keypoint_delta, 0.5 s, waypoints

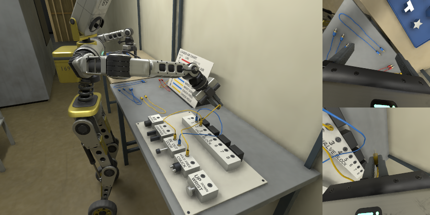R 256 413 761, 67 74 -3, 71 -63 31, 11. L -244 424 1542, 0 100 0, 52 0 85, 110. Base. Camera 1491, 0 49 87, 100 0 0

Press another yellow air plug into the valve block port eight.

R511517405531462456508485467 L500500500
